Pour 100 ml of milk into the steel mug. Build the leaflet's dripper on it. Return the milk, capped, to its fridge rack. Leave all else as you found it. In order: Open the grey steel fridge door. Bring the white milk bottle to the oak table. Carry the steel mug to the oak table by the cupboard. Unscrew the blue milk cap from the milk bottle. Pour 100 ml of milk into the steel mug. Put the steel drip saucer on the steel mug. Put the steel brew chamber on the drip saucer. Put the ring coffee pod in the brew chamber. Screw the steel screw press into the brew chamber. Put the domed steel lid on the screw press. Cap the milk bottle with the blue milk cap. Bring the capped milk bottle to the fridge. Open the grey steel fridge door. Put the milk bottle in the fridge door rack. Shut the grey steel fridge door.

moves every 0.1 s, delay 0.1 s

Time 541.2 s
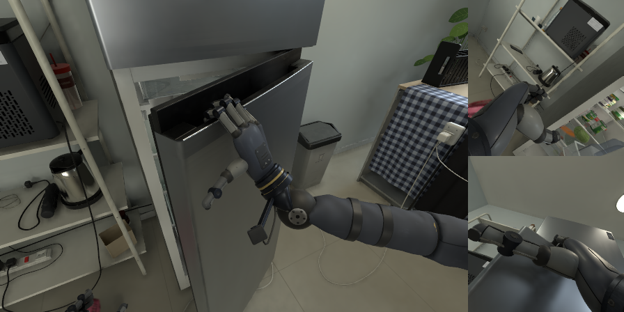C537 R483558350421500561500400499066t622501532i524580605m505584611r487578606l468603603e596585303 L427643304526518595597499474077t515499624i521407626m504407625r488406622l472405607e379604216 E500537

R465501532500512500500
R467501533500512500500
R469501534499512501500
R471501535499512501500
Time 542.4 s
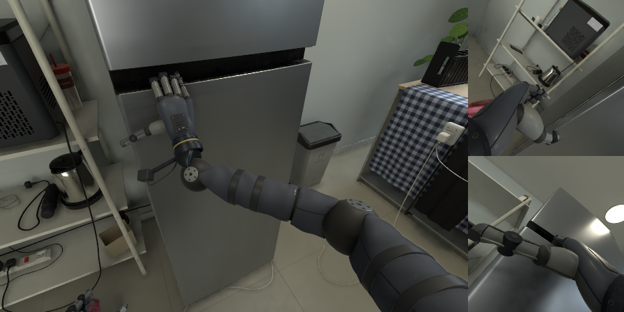C537 R453558389455501589500400501067t622501532i524581606m505584611r487579606l468603603e547584313 L427644304526518595597499474077t515499624i521407626m504407625r488406622l472405607e379604216 E500537

R498500505501502501500e491491502
hold
R499501504
hold
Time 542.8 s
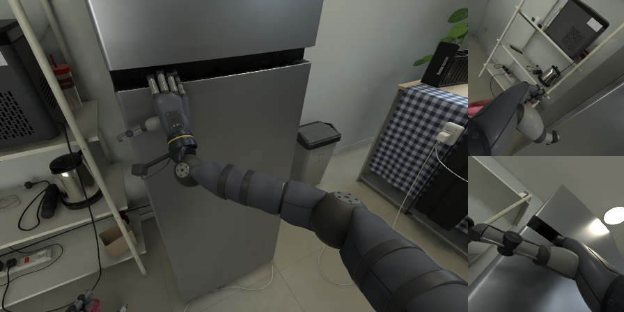C537 R451558391457500590500400500066t622501532i524579604m505584611r487579606l467603603e545581314 L427644304526518595597499474077t515499624i521407626m504407625r488406622l472405607e379605216 E500537

hold
R500496503
R501491503e502491503
R503489497e506491504
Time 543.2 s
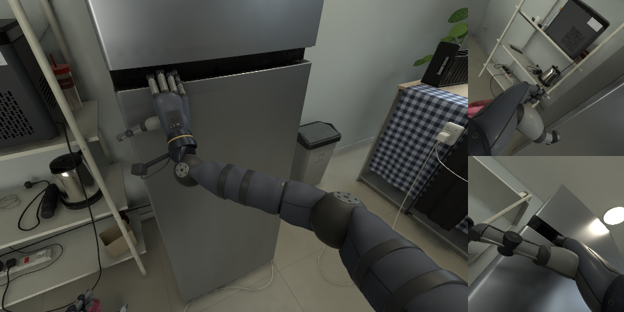C537 R451557391457500590500400500066t622501532i524579604m505584611r487579606l467603603e545580314 L427644304526518595597499474077t515499624i521407626m504407625r488406622l472405607e379605216 E500537

R506490489e513497502
R510493479e519504501
R514494472e524506500
R515499470e524508499
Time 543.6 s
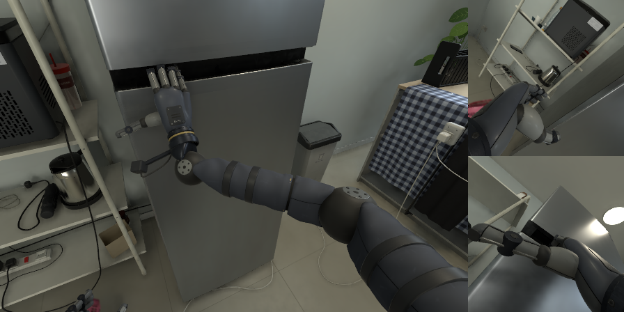C537 R455553385457500590500400500066t622501532i524579604m504584611r487579606l467602603e553580315 L427644304526518595597499474077t515499624i521407626m504407625r488406622l472405607e379604216 E500537

R516503471e524510497
R522514472498502500500e527513495
R529525474497504499500
R533530475497504499500
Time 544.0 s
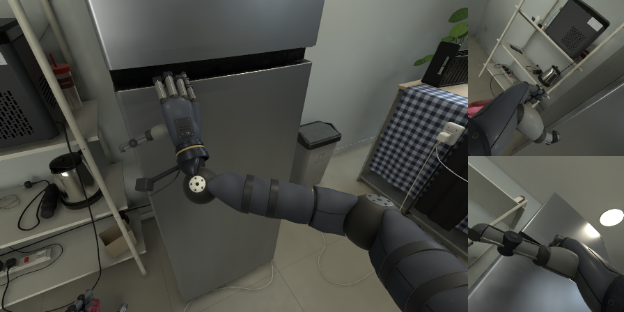C537 R463557373459502591500400502066t622501532i524579604m504584611r487579606l467602603e564586313 L427644304526518595597499474077t515499624i521407626m504407625r488406622l472405607e379604216 E500537

R535532475497504499500
R534532475497504499500
R534532475497504499500
R534531475497505500500e529515483
